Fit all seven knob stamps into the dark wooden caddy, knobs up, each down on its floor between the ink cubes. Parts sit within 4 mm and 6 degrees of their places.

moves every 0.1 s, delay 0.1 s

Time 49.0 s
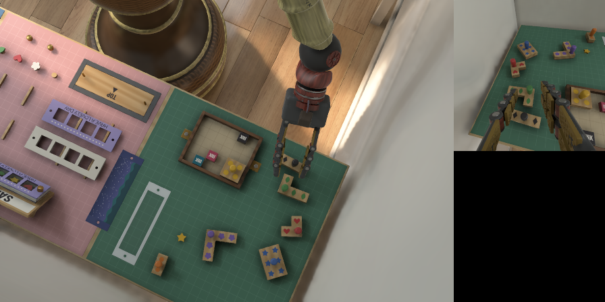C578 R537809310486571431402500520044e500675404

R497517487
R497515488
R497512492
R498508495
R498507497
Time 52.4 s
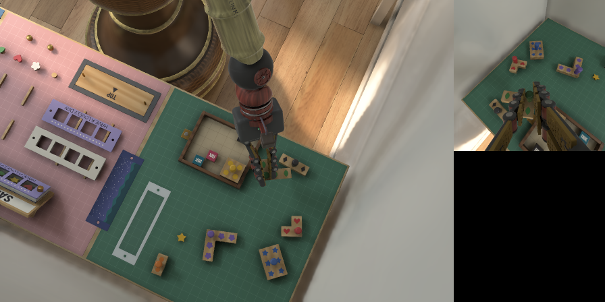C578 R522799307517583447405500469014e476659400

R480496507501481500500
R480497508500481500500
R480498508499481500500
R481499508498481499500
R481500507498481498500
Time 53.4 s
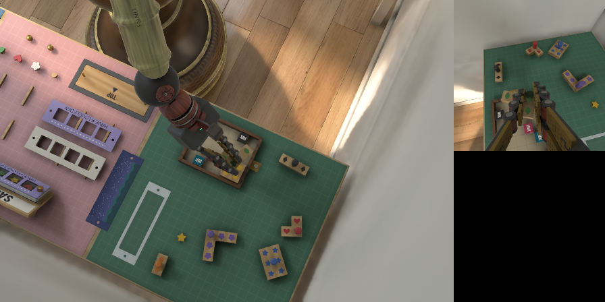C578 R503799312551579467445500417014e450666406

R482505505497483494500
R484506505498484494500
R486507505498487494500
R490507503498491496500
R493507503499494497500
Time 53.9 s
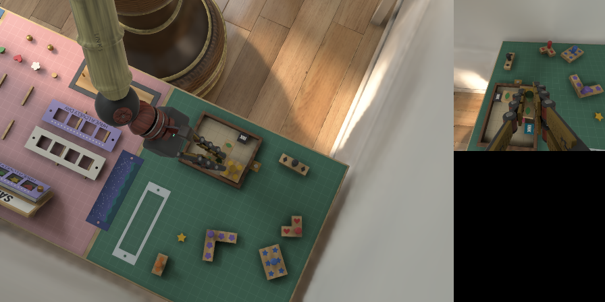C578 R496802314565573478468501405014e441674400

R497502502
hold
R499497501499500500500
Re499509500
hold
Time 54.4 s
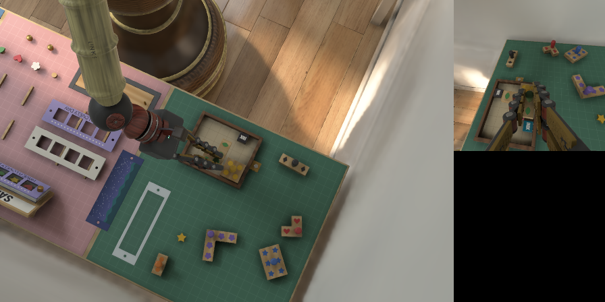C578 R494804314568571481473500404014e439676398

hold
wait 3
R500499502
hold
R500499501
R500498501
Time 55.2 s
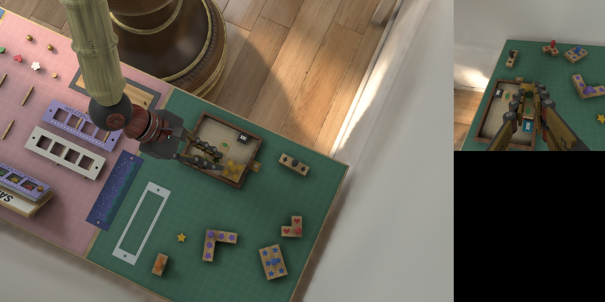C578 R494804314568571481473500404014e439677399

hold
hold
R500506501500499500500
R500515501
R500519501
R499516500
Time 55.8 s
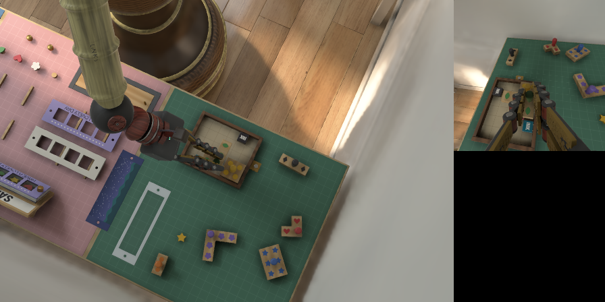C578 R494808314568571482474501403014e440680397

R499511501
R499508502
R499506502
R499507502
R500506501
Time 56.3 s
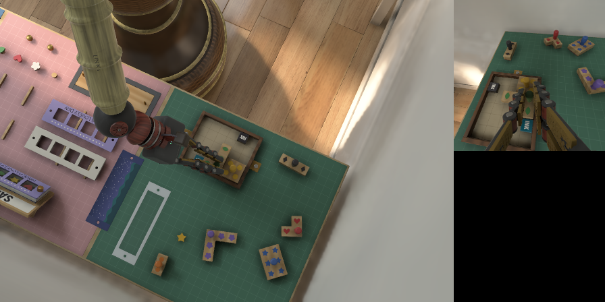C578 R494815314568571482474501403014e440684394

R500506501
hold
hold
R499499501500500500510
R499499501500500500507
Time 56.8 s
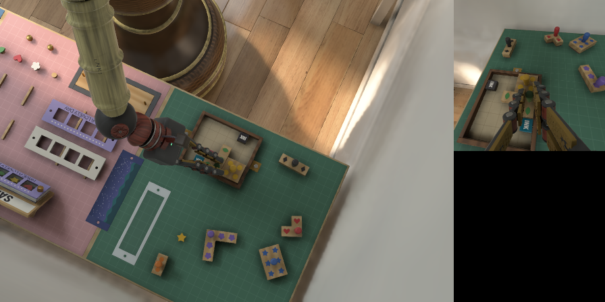C578 R494817314569570482474500403014e440686393

hold
hold
hold
hold
hold
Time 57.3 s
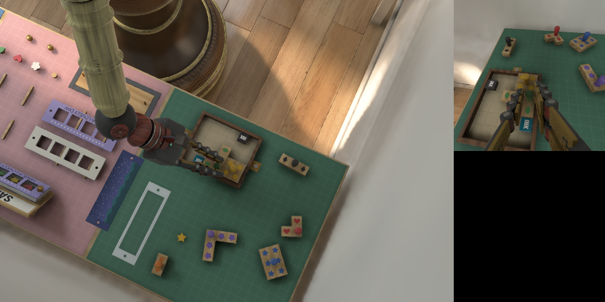C578 R494818314569570482474501403021e440687393

hold
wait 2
R500489501e500498501
R500479501e500492506
R501468498500502500500
R504465496500504499523
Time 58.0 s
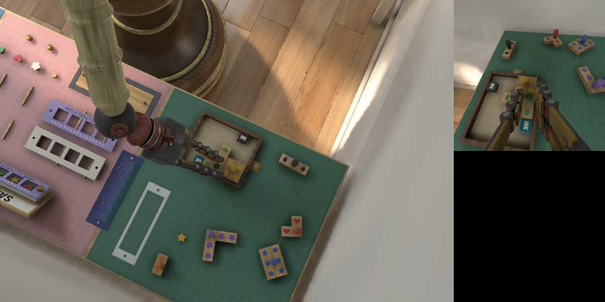C578 R494815314569570482474501404021e440684395

R509470486499508497500
R514480478499511496500
R519490471499515496500
R521495467498517495500
R522498467497518495500
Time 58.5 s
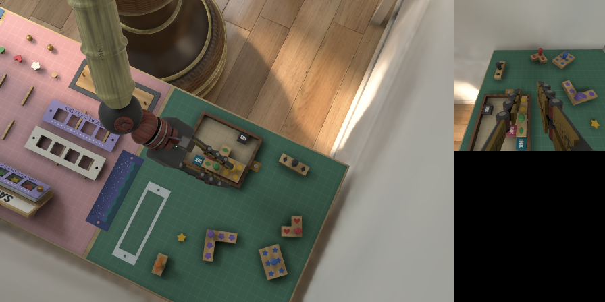C578 R500802305568567470459501409034e442680398

R522499466496519495500
R522500466496519496500
R521502467496519496500
R522503467495519496500
R521504468495518496500
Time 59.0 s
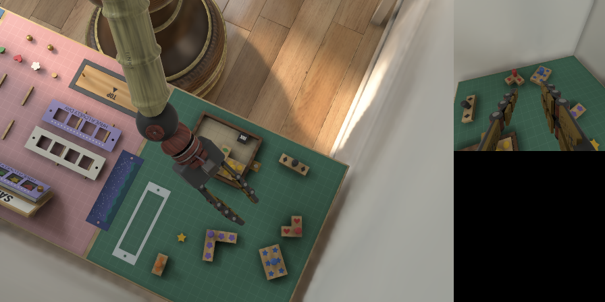C578 R511803287559560447433501426044e451688398

R519505472496516497500
R516505476496514497500
R512506484497511498500
R508506490498508499500
R503502495
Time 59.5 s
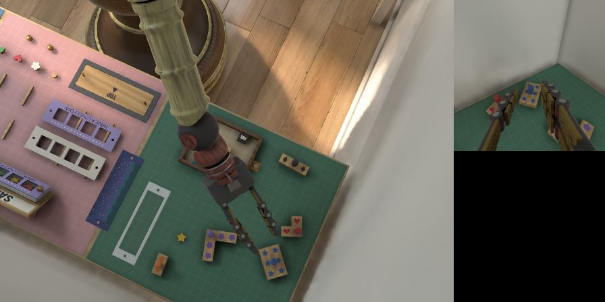C578 R520807272546554430416501445044e458705400

hold
hold
hold
hold
R503502496499500500483
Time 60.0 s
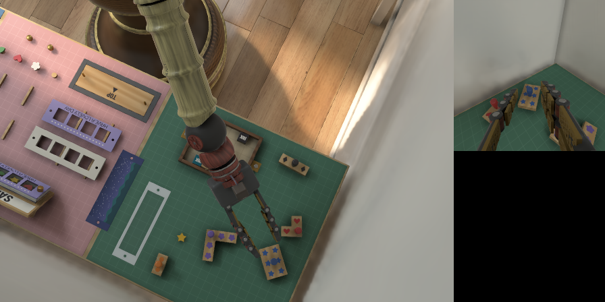C578 R521808271544553428414501449044e459710401

R506506491
R509513487
R509516486
R508516488
R506512491
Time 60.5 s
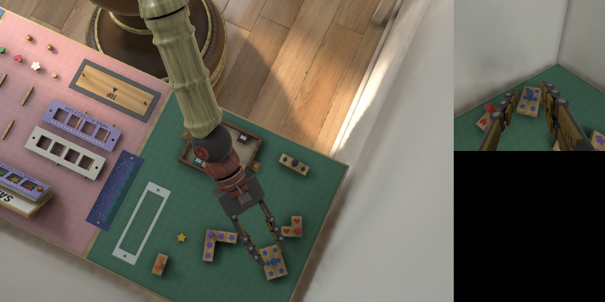C578 R525814265544553428414500448040e461716396

R504507494
R502505497
R501502499
hold
hold
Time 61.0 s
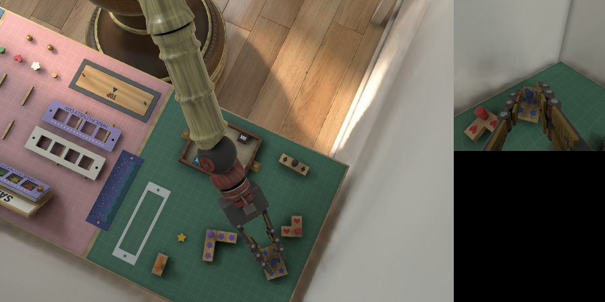C578 R527819262544553427414500448027e463722393

hold
hold
R500498501500500500473
hold
hold
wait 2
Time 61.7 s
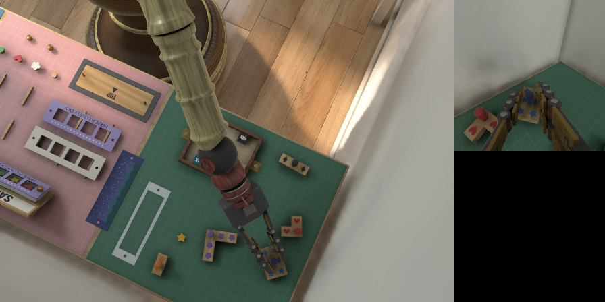C578 R527819261544553427414500448027e463722393

hold
R499498502
hold
hold
hold
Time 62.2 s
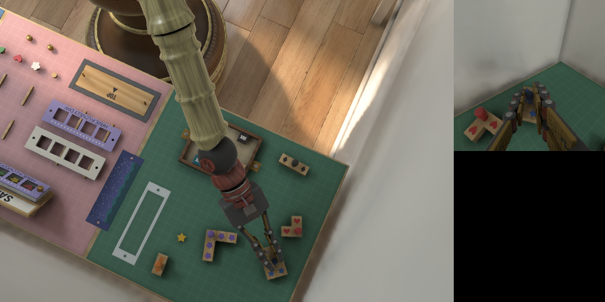C578 R527819261544553427414500448014e463722393

hold
hold
R499488502
R499478503
R497465507500498500500
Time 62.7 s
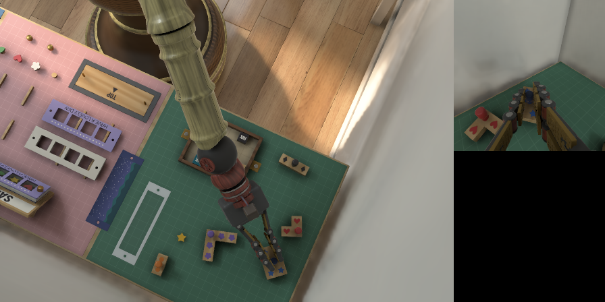C578 R527817262544553427414500449014e463721393

R494460515500496500500
R488462527500492500500
R484470540500488500500
R480480548500484500500
R479486551500483500500
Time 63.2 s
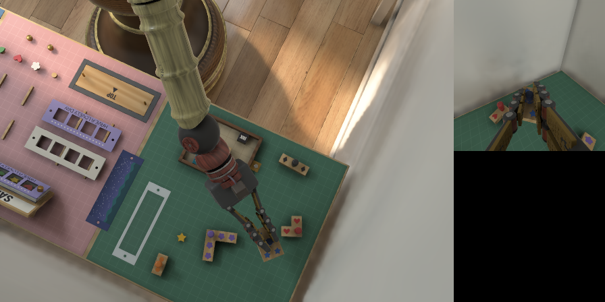C578 R522801274552553433421500438014e458701398

R478492552501482500500
R479495552501482500500
R479497553501482500500
R479498554501482500500
R478500554501481499500
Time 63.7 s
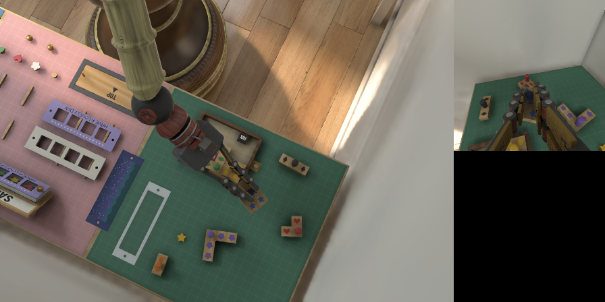C578 R511798300569553451442500418014e448686405

R478502553500481499500
R478504553500481500500
R479505551500482500500
R482507546501484500500
R485509538501486500500
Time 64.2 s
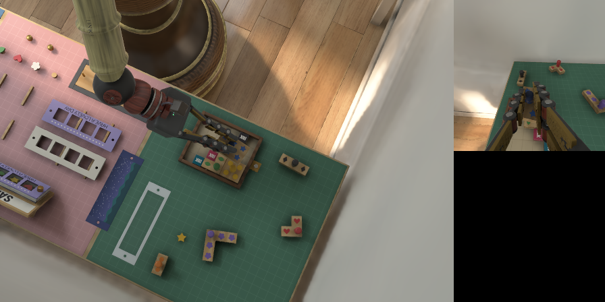C578 R501800325581552474469500405014e439681409

R489510528501490500500
R493509519500493500500
R496505510500496500500
hold
R499498502
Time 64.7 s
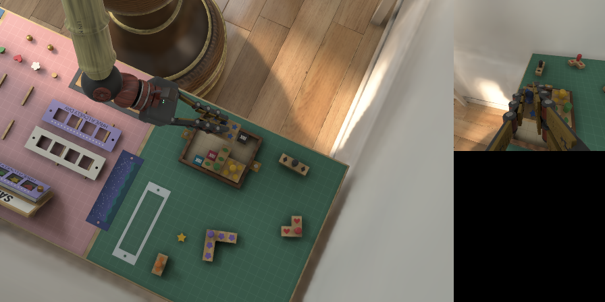C578 R497804336584552485482501402014e435683408

hold
hold
R500506501
R500515501
R500519501
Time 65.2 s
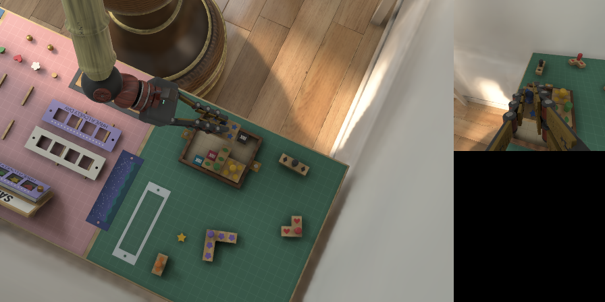C578 R497806336584553486483501402014e435683407

R499516501
R499512502
R499509502
R499507501
R499506501
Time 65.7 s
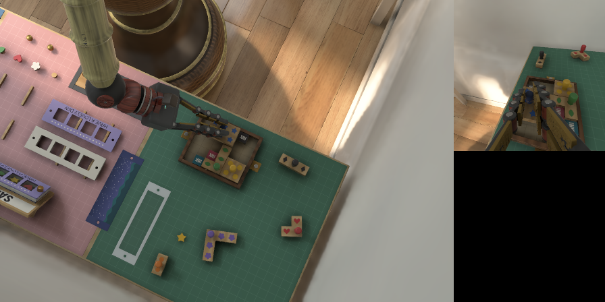C578 R497814336584552486482501402014e436689404

R499506501
R500506501
hold
hold
hold
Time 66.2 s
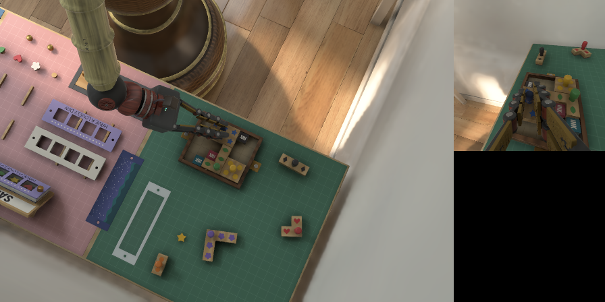C578 R497817336584552485482501402014e436692402

R499499502500500501510
R499499502500500501507
hold
hold
hold
hold
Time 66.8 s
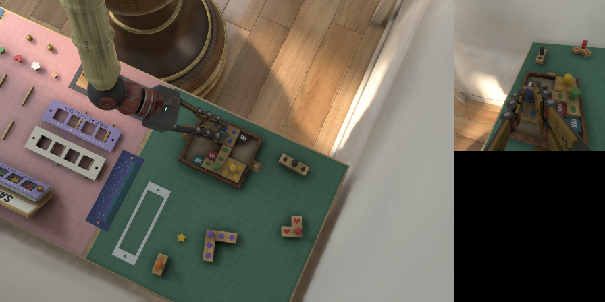C578 R497817336584553485482501402021e436692402

hold
hold
R500488501
R500477500
R499467497499502499500
R497466493500504500523
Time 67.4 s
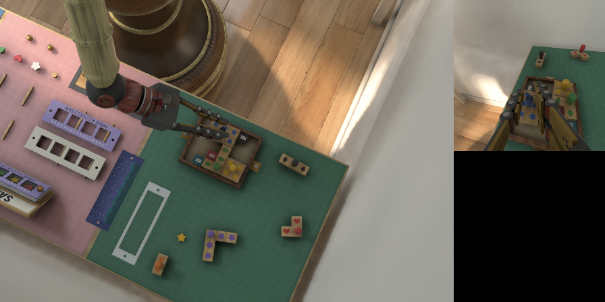C578 R497812335583553485482501402021e436689404

R495472484500509500500
R493481475500513500500
R492491469500516499500
R491495464500518499500
R491499463500520500500
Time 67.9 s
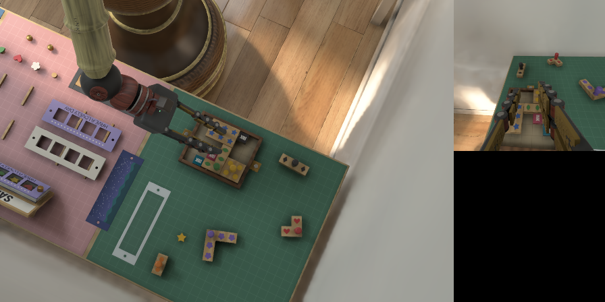C578 R494802326580553471466501406034e436681409

R491500462500520500500
R491501461500520500500
R490502461500520500500
R490502460499521500500
R491503461499520500500
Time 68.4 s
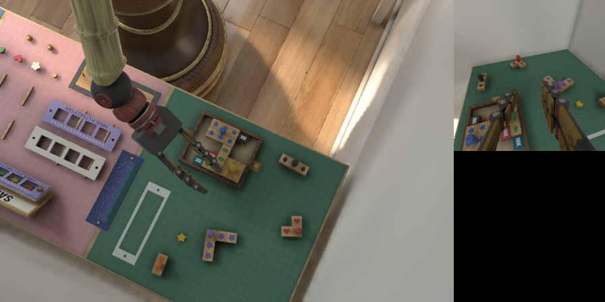C578 R490804303564553445434502425044e438684408

R491505465500518501500e510514491
R493505470500515501500
R494505477499512500500
R496506486499509500500
R497504494
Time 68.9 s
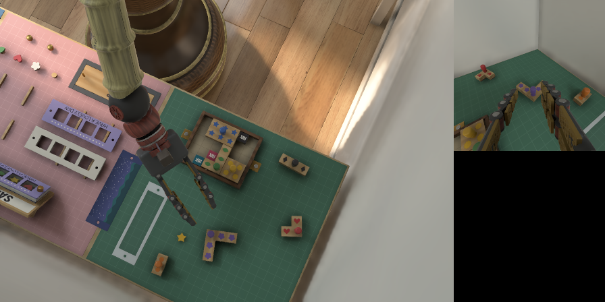C578 R486807287548553430417501444044e442691405

R499500499
hold
hold
hold
R503502495500500500483
R506506490
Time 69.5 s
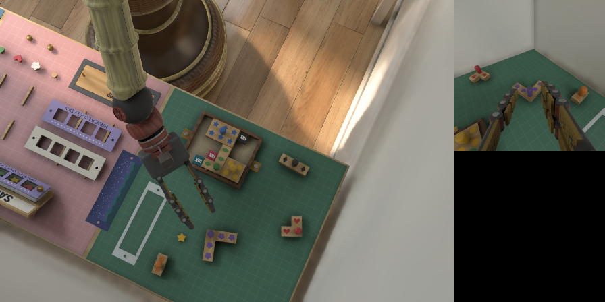C578 R486808286546553428415501447044e443693405

R509512486
R509516486
R508516488
R507513492
R505508495
